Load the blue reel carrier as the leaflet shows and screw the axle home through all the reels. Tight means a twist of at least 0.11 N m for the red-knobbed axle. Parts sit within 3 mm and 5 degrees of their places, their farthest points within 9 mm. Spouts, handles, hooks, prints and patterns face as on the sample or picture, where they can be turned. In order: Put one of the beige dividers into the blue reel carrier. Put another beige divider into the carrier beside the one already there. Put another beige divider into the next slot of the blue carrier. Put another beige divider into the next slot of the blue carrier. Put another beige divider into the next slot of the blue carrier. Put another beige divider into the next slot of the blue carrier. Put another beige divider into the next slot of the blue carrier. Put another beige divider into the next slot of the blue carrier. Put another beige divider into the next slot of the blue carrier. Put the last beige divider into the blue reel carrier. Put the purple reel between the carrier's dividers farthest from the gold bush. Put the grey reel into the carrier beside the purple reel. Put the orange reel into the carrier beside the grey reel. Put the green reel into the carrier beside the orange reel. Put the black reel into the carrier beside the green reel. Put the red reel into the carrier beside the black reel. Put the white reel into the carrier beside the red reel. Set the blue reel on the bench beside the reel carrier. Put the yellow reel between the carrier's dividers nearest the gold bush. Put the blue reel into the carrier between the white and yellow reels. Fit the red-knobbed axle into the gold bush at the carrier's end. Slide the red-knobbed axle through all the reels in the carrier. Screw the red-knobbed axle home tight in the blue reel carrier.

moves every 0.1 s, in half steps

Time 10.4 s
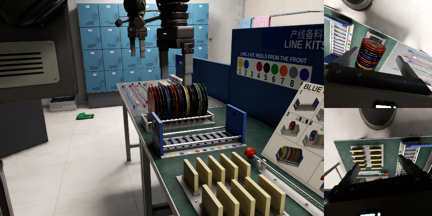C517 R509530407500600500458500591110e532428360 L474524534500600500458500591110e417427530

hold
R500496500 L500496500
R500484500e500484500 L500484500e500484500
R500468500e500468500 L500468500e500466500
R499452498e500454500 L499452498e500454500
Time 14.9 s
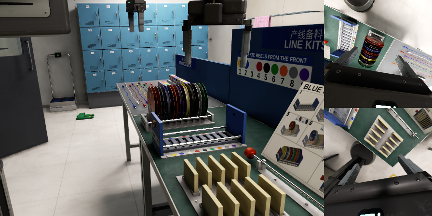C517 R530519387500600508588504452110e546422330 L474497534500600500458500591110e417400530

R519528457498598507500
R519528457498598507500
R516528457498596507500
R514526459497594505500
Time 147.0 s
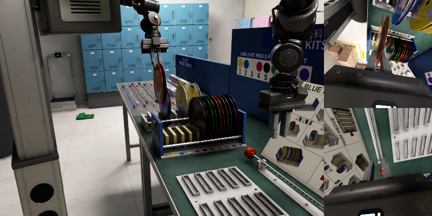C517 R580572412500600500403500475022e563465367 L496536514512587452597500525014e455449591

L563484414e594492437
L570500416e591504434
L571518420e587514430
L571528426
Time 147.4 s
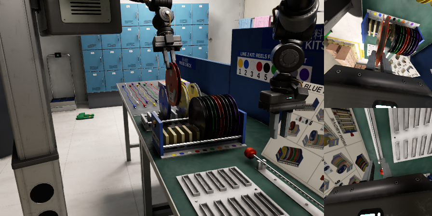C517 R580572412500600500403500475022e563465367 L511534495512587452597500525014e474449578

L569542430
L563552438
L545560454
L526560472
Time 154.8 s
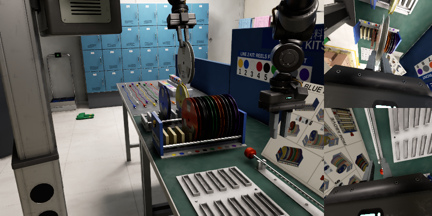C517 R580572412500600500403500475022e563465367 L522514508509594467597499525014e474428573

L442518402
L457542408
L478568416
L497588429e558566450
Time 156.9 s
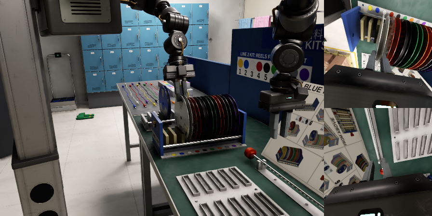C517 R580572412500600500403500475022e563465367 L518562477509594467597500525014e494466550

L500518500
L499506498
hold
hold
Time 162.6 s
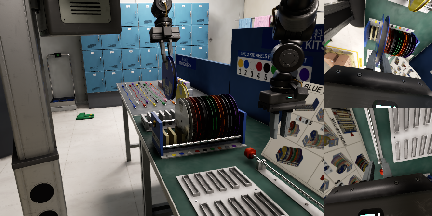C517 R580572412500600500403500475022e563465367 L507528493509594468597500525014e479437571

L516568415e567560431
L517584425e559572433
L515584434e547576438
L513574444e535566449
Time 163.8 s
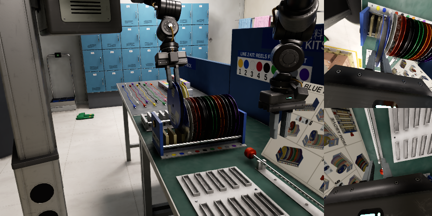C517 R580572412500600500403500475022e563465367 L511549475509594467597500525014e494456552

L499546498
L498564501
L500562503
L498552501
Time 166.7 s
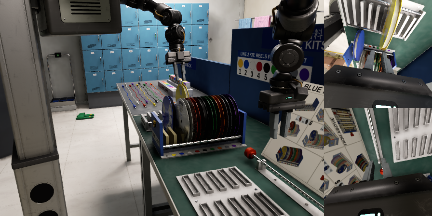C517 R580572412500600500403500475022e563465367 L522553539509594467597500525020e468454583

L514516578e492500507
L508514549
L501508520
hold
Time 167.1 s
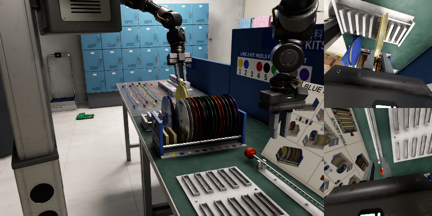C517 R580572412500600500403500475022e563465367 L524555548509594467597500525020e467454584

L500500500
hold
hold
L500522500
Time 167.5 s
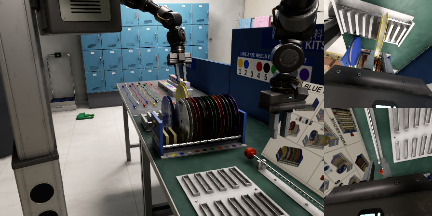C517 R580572412500600500403500475022e563465367 L524555548509594467597500525020e467454584

L499544498
L499550498
L500538500
L500520500
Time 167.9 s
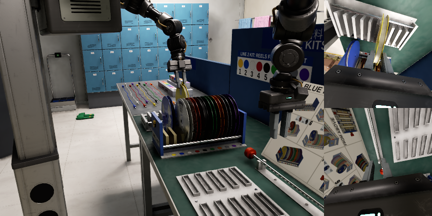C517 R580572412500600500403500475022e563465367 L524564547509594467597500525020e468460582

hold
hold
L500500500500500500496
L500500500
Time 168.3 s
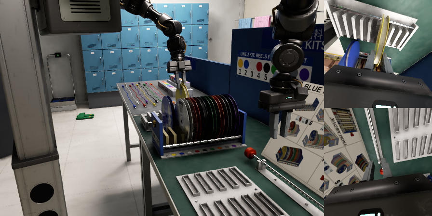C517 R580572412500600500403500475022e563465367 L524565547509594467597500525016e468461582

hold
L500500500498500501496
hold
L498498501500500500496
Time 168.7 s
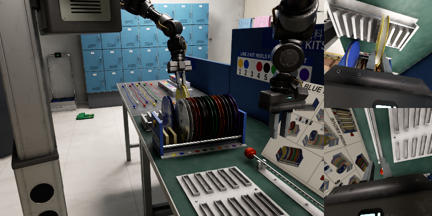C517 R580572412500600500403500475022e563465367 L524565547508594467597500525014e469461582

hold
hold
L500494497
L502466490
L506430479
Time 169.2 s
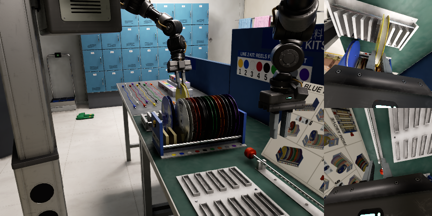C517 R580572412500600500403500475022e563465367 L523564547508594467597500525014e468459582

L508402469e497434505
L505392464e499426498
L496394453
L487402442
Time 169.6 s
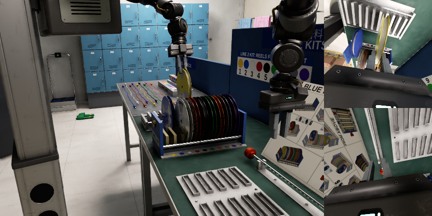C517 R580572412500600500403500475022e563465367 L525542540509594467597500525014e467446583

L470420428
L458436418
L448448410e501464492
L447452408
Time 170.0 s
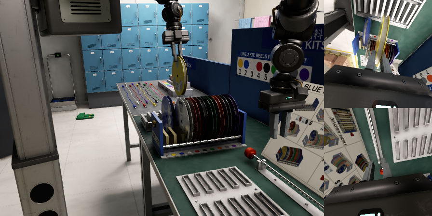C517 R580572412500600500403500475022e563465367 L517528524509594467597500525014e466437582

L445454405
L446456407
L445458405
L449466404e539466456
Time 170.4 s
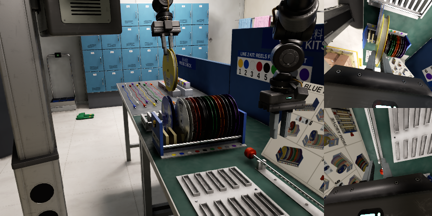C517 R580572412500600500403500475022e563465367 L508521508509594467597500525014e470431577

L460496405
L474530406
L490566418
L505588432
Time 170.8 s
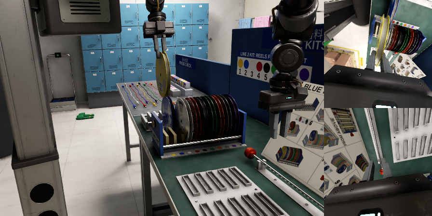C517 R580572412500600500403500475022e563465367 L500524487508594467597500525014e483434565

L513598444e555586444
L514598449e547586444
L512586453e538580449
L510570460e525566462
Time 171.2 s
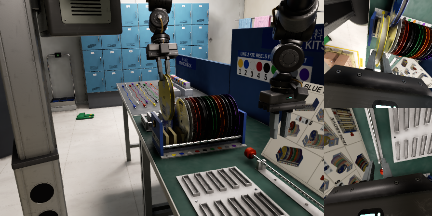C517 R580572412500600500403500475022e563465367 L503543476508594467597500525014e493451554

L504542478e513536478
Le502516490
hold
hold
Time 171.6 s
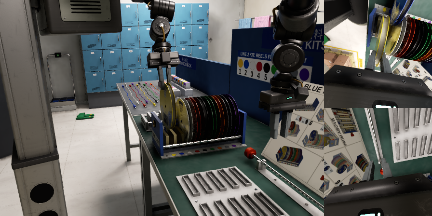C517 R580572412500600500403500475022e563465367 L504549473508594467597500525014e495456551

hold
L500498500
hold
L502498499
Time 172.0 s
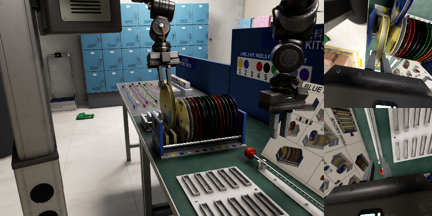C517 R580572412500600500403500475022e563465367 L504549473508594467597500525014e495456551

hold
hold
hold
L500524500
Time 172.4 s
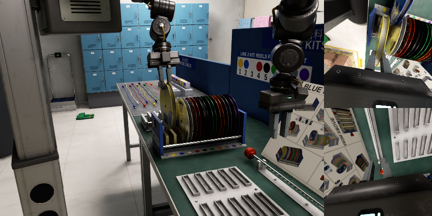C517 R580572412500600500403500475022e563465367 L504549473508594467597500525014e495456551

L498548501
L498564501
L500562503
L498552501e496544495
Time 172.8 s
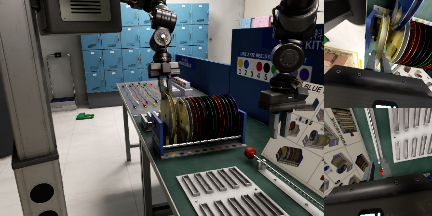C517 R580572412500600500403500475022e563465367 L504560473508594467597500525014e494466551

L498538501e499526496
L499518498
hold
hold
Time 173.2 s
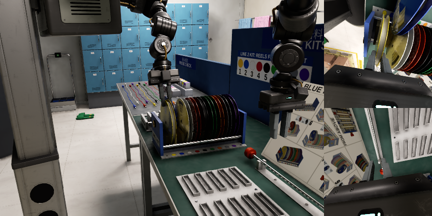C517 R580572412500600500403500475022e563465367 L504565473509594467597500525014e494469550

hold
L498500501500500500510
L498502501500500500506
hold
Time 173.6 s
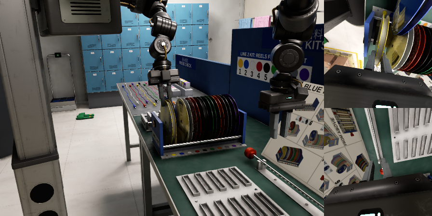C517 R580572412500600500403500475022e563465367 L504565473509594467597500525023e494470550

L500500500
R500504500500500500504 L501494502
R500528500 L499468511
R500556500 L498442528
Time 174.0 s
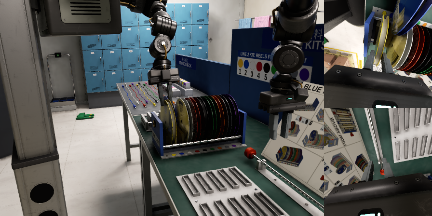C517 R580574412500600500403500475026e563466367 L504563474509594467597500525020e494468551

R497578500 L498428552
R498586501 L499434575
R498578501 L502448594
R498562501 L503464601e440456581
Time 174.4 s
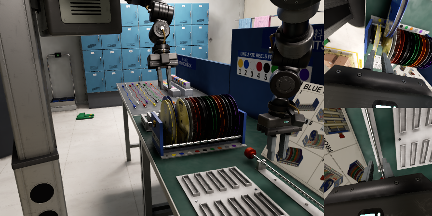C517 R580590412500600500403500475026e562477372 L504550487509594467597500525020e487456564

R500534500 L505476591e444466567
R500514500 L505482573e454474551
L503490540e472486529
hold
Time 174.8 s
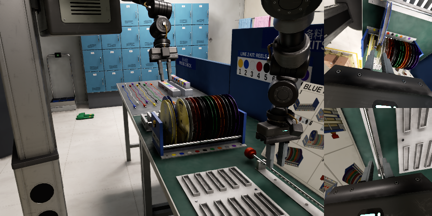C517 R580595412500600500403500475026e561480374 L504546502509594467597500525020e477451575

L500500500
hold
hold
hold
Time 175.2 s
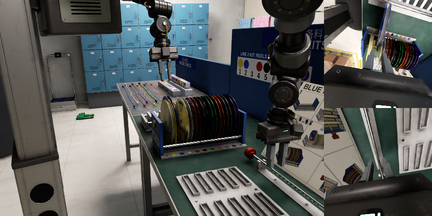C517 R580595412500600500403500475026e561480374 L505546502509594467597500525020e477450575

hold
L498500501
hold
hold
L499500498500498500500
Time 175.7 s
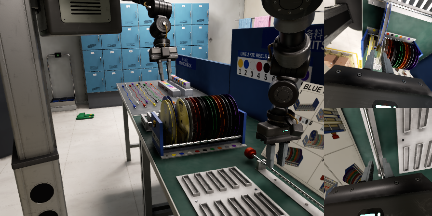C517 R580595412500600500403500475026e561480374 L504546502509594467597500525020e477450575

hold
hold
L496504511489500496514
L496510522478500496500
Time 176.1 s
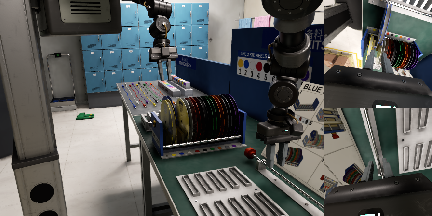C517 R580595412500600500403500475026e561480374 L504546502509594467597500525020e475452577

L493514535469500492500
L493512538465500490500
L493512538462500490500
L493510535464500492500
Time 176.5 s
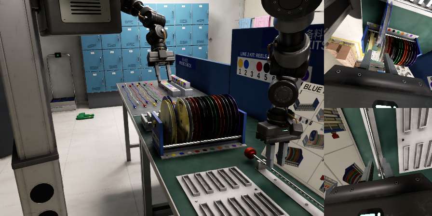C517 R580595412500600500403500475026e561480374 L503549509514582445597500525034e458461589

L495510534464498492500
L495510534464498489500
L493512532464498489500e439540518
L494510529462500490500e454536511
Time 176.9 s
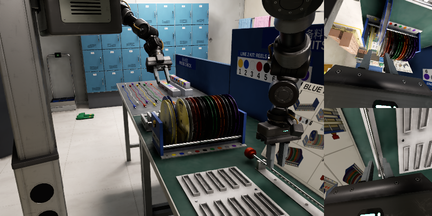C517 R580595412500600500403500475026e561480374 L502551516520565426597500526034e442470595

L494508524464500492500
L496512520465500490500
L497526518472500492500
L497544518478500496500
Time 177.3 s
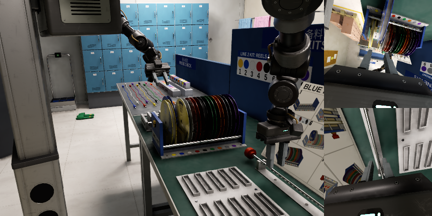C517 R580595412500600500403500475026e561480374 L501554521523545414597500526034e437478595

L501558510487498498500
L502560499
L502542493
L502518496500500500500
